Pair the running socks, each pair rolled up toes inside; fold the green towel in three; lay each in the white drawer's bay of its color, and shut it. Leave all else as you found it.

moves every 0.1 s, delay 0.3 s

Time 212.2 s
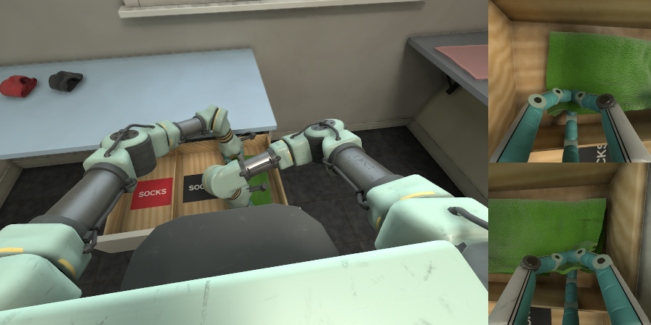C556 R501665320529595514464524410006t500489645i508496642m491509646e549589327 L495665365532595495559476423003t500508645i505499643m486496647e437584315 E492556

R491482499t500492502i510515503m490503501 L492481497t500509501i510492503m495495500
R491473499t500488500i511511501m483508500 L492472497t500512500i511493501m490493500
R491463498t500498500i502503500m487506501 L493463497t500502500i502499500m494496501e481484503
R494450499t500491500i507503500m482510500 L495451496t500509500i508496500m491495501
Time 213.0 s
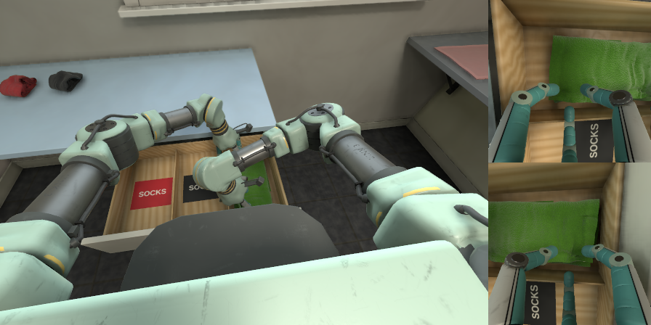C556 R498652320529595514465524410051t500468647i527516647m467518646e545580331 L491652364532595495559476423043t500530647i525486647m474485647e429578316 E492556

R501429499t500495500i504503500m500501500 L501429491t500503500i502498500m497498500
R500429499t500496500i504503500m498502500e500437505 L502429491t500507500i506496500m493496500e492471503
R500431499t500497500i504502500m498502500e501440501 L501431491t500502500i503498500m497499500e492459502
R500440498t500498500m498501500 L501439492t500505500i505498500m496498500e494464501
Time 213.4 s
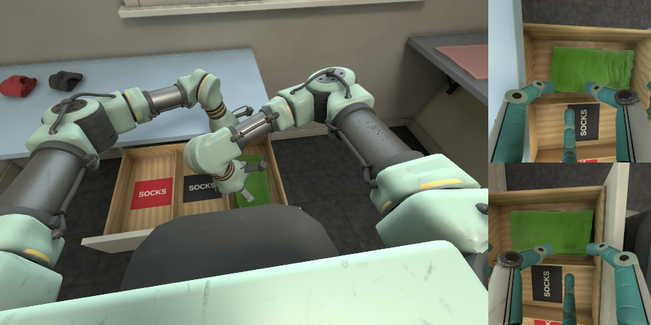C556 R497631320529595515465525410061t500461647i533519647m465519646e544562336 L492632362532595495559476423056t500536647i531482647m469482647e422566318 E492556

R501452499 L501450494t500503500
R501468498t500499500 L501468495
hold
hold
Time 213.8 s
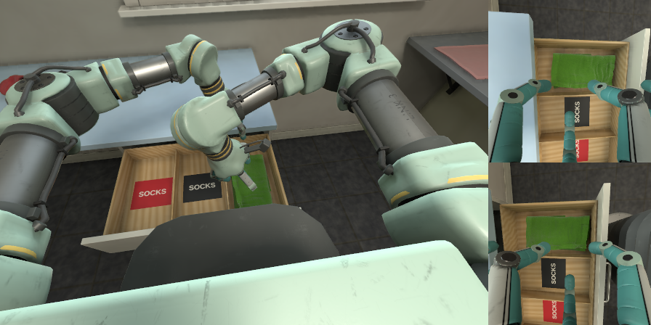C556 R497611320529595515465525410068t500458647i537521647m464521646e543543337 L492611360532595495559476423066t500541647i536479647m465480647e419554318 E492556

hold
hold
hold
hold
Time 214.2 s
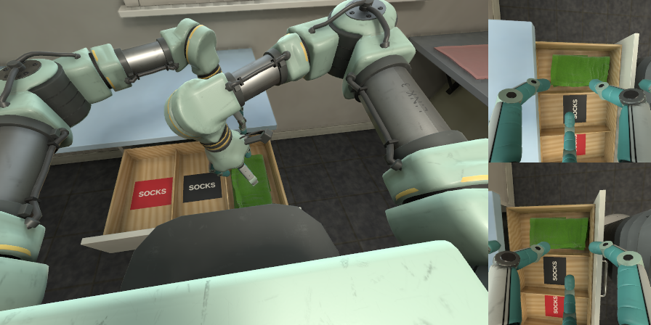C556 R497606320529595514465524410069t500457647i537521647m463521646e544536336 L492606359532595495559476423069t500543647i537479647m463479647e418549319 E492556

B500504500
B500510500
B499518500
B499525500
B499533500
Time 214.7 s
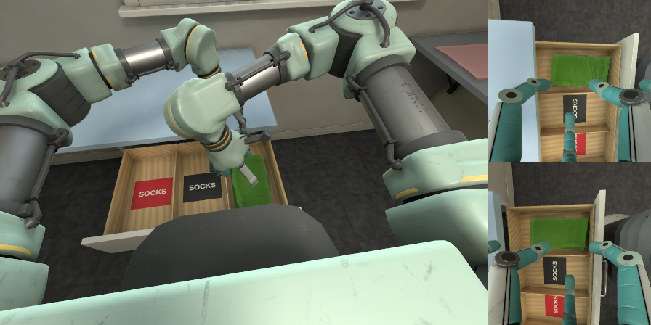C556 R497606319529595514465524410069t500457647i537521647m463521646e543535336 L492606359532595495559476423069t500543647i537479647m463479647e418549318 E492556

B499540499
B498547499
B497552499
B497557500
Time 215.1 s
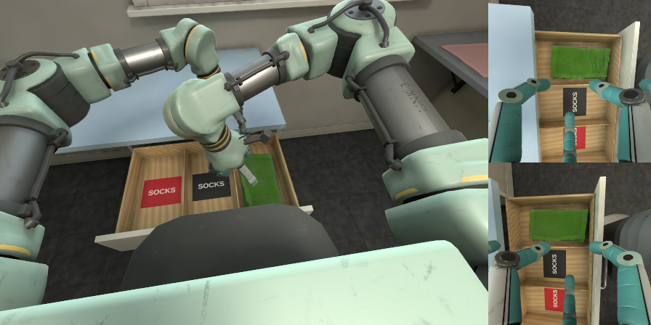C556 R497606319529595514465524410069t500457647i537521647m463521646e544535336 L491605359532595495559476423069t500543647i537479647m463479647e419549319 E492556

B498562500
B498567500
B497570499
B497572499
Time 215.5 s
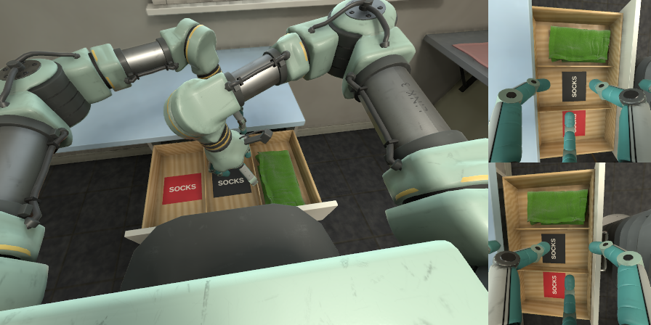C556 R497606319529595514465524410069t500457647i537521647m463521646e546535337 L492606359532595495559476423069t500543647i537479647m463479647e421549319 E492556

L499498498 B497574499
B497575499
B497575499
B497575499
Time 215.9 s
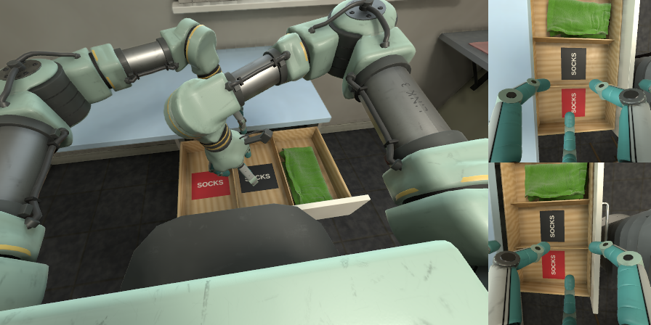C556 R497606319529595514465525410069t500457647i537521647m463521646e547535337 L492606359532595495559476423069t500543647i537479647m463479647e422549319 E492556

B497573500
B497571500
B497568500
B498564499
